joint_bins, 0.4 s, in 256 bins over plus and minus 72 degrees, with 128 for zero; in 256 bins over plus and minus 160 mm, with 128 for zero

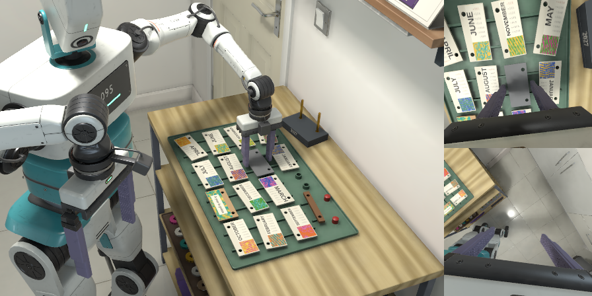R joints -12 127 32 104 -51 95 -150, 372 -347 405, 0 0 -100, 0 -100 0, 128. L joints 49 79 -72 108 -105 71 -14, 367 418 27, 0 0 -100, 69 73 0, 68. Torso joints 392. Base. Camera 837 -898 1149, -32 72 -61, 91 41 0

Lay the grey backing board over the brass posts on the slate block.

128 128 128 128 128 128 128 255 128 128 128 127 128 127 127 103 128 128 128 128
